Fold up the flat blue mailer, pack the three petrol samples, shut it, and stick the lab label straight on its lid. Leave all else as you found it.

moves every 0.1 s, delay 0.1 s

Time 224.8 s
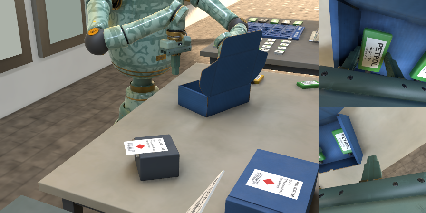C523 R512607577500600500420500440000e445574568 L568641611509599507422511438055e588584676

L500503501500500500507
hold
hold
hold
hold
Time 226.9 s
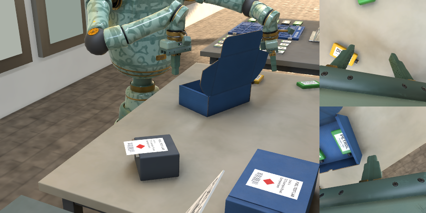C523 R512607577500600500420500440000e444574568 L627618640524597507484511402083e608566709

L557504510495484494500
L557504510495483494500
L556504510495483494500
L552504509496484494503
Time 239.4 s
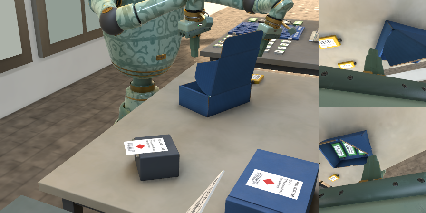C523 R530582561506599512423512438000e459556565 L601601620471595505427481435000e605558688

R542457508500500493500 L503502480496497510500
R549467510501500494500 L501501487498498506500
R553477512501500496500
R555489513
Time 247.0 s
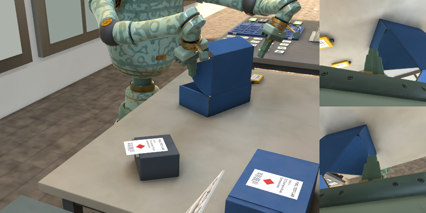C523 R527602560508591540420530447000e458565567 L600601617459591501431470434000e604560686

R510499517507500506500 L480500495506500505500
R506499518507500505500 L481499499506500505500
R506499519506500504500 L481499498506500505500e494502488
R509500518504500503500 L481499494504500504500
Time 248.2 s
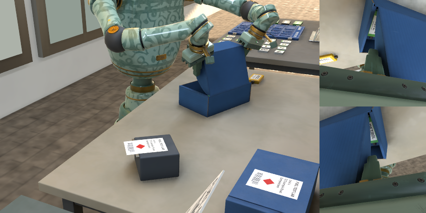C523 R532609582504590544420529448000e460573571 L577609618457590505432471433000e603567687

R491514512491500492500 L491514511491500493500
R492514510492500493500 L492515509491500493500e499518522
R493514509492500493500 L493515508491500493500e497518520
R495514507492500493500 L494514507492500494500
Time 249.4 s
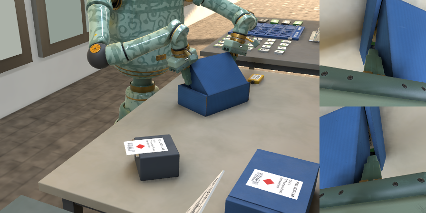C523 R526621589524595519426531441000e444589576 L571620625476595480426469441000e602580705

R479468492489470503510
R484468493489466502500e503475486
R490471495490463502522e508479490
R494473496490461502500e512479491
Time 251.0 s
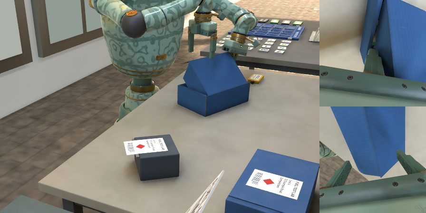C523 R541597604499600500562500421107e478561574 L571620625476595480426469441000e602579705

R506526497e499525509 L499500500
R505522492e498521507
R506516491500500499493
R507509492
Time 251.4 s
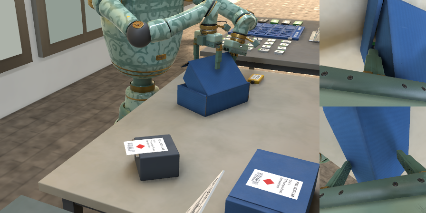C523 R545608604500600500562500421107e480571579 L571620625476595480426469441000e602580705

R506504492500500500478
R505501492
R504501494500501500483
hold
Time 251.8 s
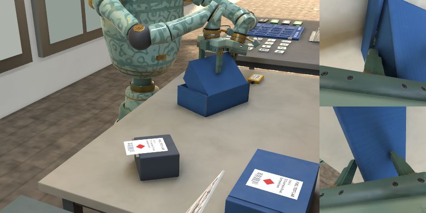C523 R548610601499600501562501422080e481573581 L571620625476595480426469441000e602579705

R500500501500500499500
hold
R499502501500500500493 L504498508501500499500
R498506502 L511495521502501497500
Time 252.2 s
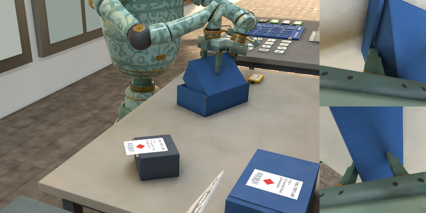C523 R548610600500600500562500422064e481573581 L571620625476595480426469441000e602580705

R497509505500500500505 L519490527503501495500
R496510506 L524486525505500495500
R496510505501500501503 L527483521506500494500
R495511506501500501500 L530481518506501493500
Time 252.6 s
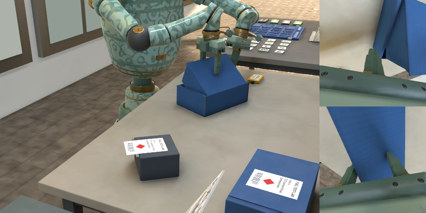C523 R548612602501600499562499421064e480575581 L579616635482597485424476440000e606573713

R495510505501500501503 L524484512505500494500
R496509505 L511492505
R496509504
R496510505e497510504
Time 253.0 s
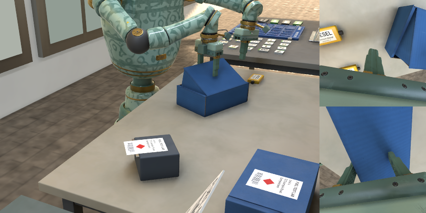C523 R546615603501600499562499421071e479577581 L588610640489599491422486439000e608567715

R496510505501500501504 L500500500
R496510505
R497511504502500501503
R497510504
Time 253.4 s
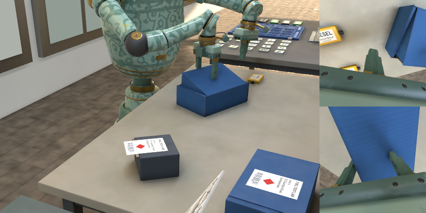C523 R545619605501600498562498421076e478580583 L588610640489599491422486439000e608567715

R495509506501500501526
R492510510
R492510509
R495510506
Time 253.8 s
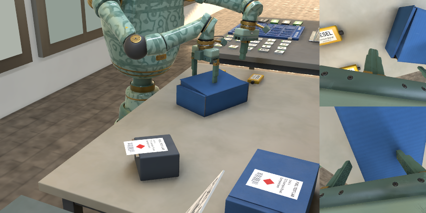C523 R543623607501600499562499421105e476583583 L588610640489599491422486439000e608567715

R497509503
hold
hold
hold
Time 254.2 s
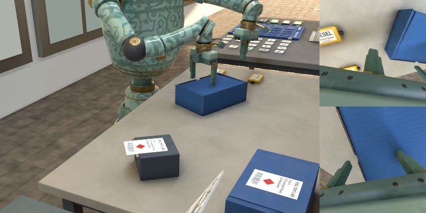C523 R542625609501600499562498421105e475585584 L588610640489599491422486439000e608567715

hold
hold
L499499500
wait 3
R499503501
hold
hold
R499504501
hold
hold
L500500500
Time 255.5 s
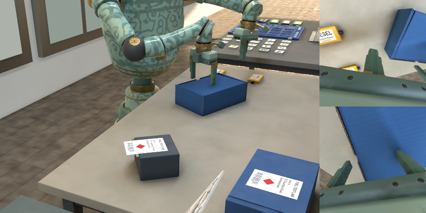C523 R542625609501600498562498421105e475585584 L588610640489599491422486439000e608567715

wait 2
R495484496502498501500
R488471489502496501478 L500500500
R480475478501493501500
R472486469500490501460e471493482
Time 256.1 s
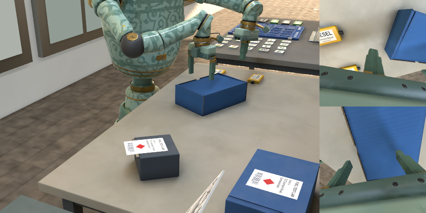C523 R539618605501600499565499424087e474580580 L588610640489599491422486439000e608567715

R467494462500487501460e463502485
R467499462500487501465e461504488
R479500476500492501500
R493500492
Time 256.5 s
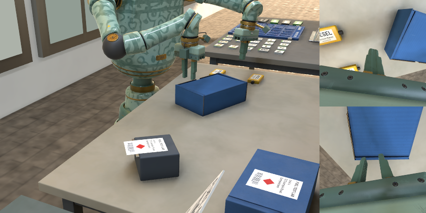C523 R525616589500600500578500437028e459579573 L588610640489599491422486439000e608567715

hold
R500500501
hold
B499495505
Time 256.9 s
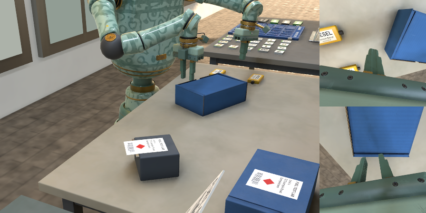C523 R525616589500600500578500438028e457579573 L588610640489599491422486439000e608567715

B499488513
B498479523
B497471531
B497463539
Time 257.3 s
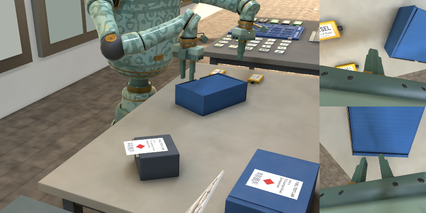C523 R524616588500600500581500442028e457579569 L585610642490599491425486435000e603567717

B497457546
B497452552
B496448557
B496445560
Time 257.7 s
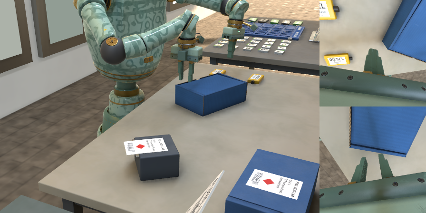C523 R523616584500600500589500454028e459579557 L575610647491599489436486424000e583567724

B496443561
B497443561
B497444560
B497447558
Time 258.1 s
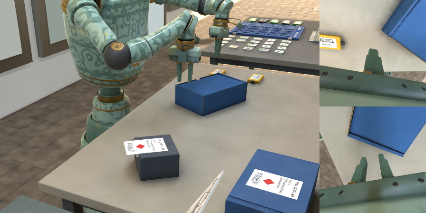C523 R522616580500600500596500472028e465579541 L561610651494599488451486414000e555567728

B496450554
B496455549
B497462542
B498469534
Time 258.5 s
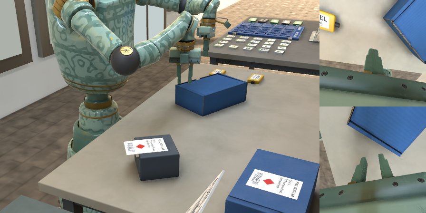C523 R522616576500600500599500488028e472579528 L548610653496599487466486407000e529567728

B498476526
B498484517
B499493507
hold
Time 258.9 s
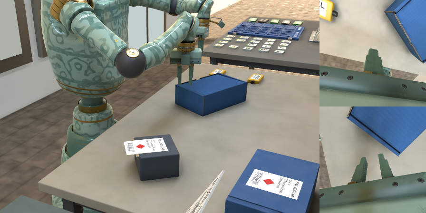C523 R522616574500600500600500495028e476579522 L543610653496599487473486405000e517567726

hold
R477500495501499494500
R455499487502497488500
R449498483503497486500e448516468
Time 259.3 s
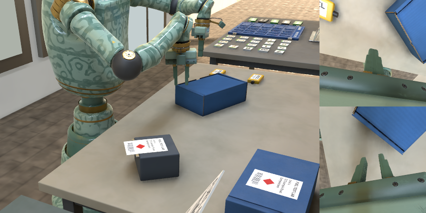C523 R516616573506600500600494496028e473580519 L544610653496599487472486405000e516567726

R456499480503497487500
R471500471502497487500
R486500461502497487500
R498499452502497487500
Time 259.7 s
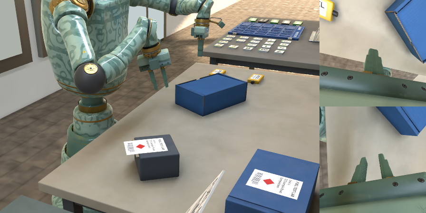C523 R500615561527596505596473500028e448586505 L544610653496599487473486405000e516567726

R505499446502498486500e432481479
R506499444502498486500e435469482
R503498447501497486500
R499497459500498489500e461444484
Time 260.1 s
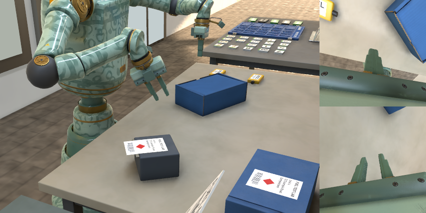C523 R501615537546588510589454502028e418578496 L544610653496599487472486405000e516567726

R495498473500499492500e480432485
R494499480500500493500e499413487
R493499483501499494500e512408494
R491498481501498494500e508433503
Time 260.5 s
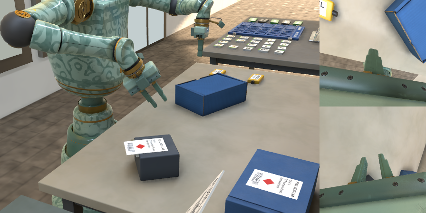C523 R499614525557582510582443505028e408547489 L543610653496599487473486405000e516567726

R485497475501498492500e491457508
R479496468501499490500
R476497465501499490500
R475498464501499489500
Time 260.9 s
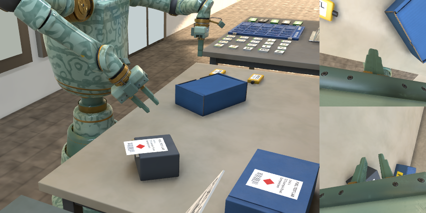C523 R492613513566574512574433506028e405525492 L543610653496599487472486405000e516567726

R474498463501498489500
R471498460501498488500
R469498457501498487500e472511511
R469497455501498486500e483510507
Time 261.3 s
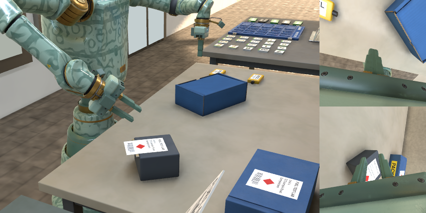C523 R480612495578560515560420507028e389527497 L543610653496599487472486405000e516567726

R469497454500498486500
R469496455500498486500
R471496458501498486500
R483497474
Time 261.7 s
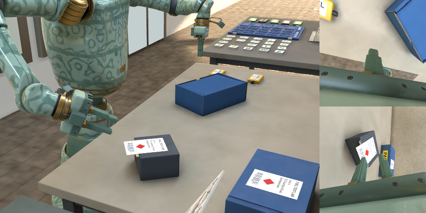C523 R465610475589542518541409508028e384532499 L543610653496599487472486405000e516567726

R495498492500500497500
hold
hold
R506513503502501494500
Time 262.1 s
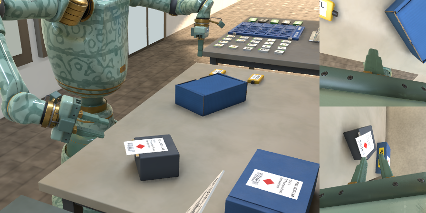C523 R463610470591538519537407509028e385535498 L543610653496599487472486405000e516567726

R511526505504501488500
R513530505503501486500
R513528505502501486500
R516521505502501488500
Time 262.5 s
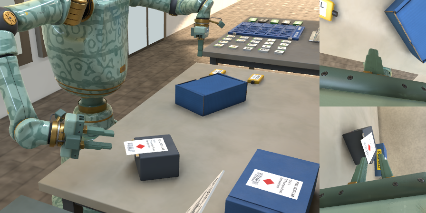C523 R467620472596520520520402504028e394544493 L543610653496599487472486405000e516567726

R520513505502501491500
R520506505e517513498
R516502504500500499496e502505501
R509500503e500502500
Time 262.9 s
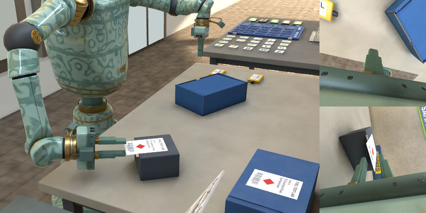C523 R476626474598509520509400502028e409554490 L544610653496599487472486405000e516567726

R505499502
hold
R500500500
hold
R500500500500500500476
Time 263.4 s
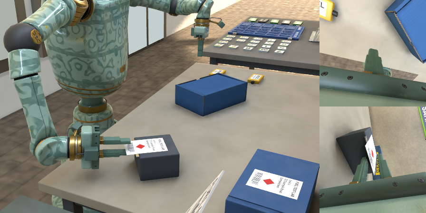C523 R478625475598509519509400502024e409555490 L543610653496599487472486405000e516567726

hold
hold
hold
hold
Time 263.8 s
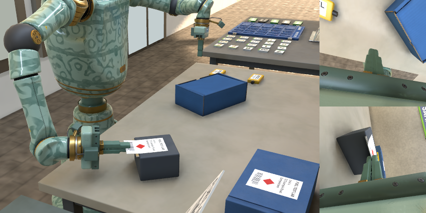C523 R478626475598509520509400502000e409555490 L543610653496599487472486405000e516567726

hold
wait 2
R500499500
hold
hold
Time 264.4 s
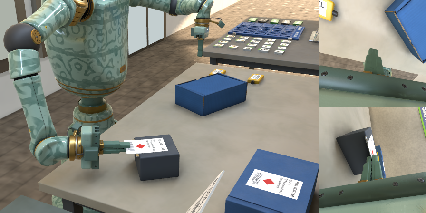C523 R478625475598509520509400502000e409555490 L543610653496599487472486405000e516567726

hold
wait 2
R500500500e497503501
Re493503502
hold
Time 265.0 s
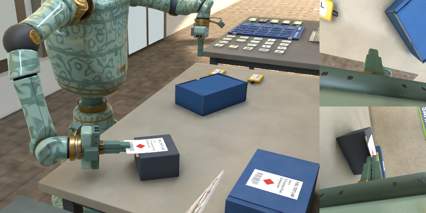C523 R478625475598509520509400502000e408555490 L543610653496599487472486405000e516567726

hold
Re496501501
hold
R499500500
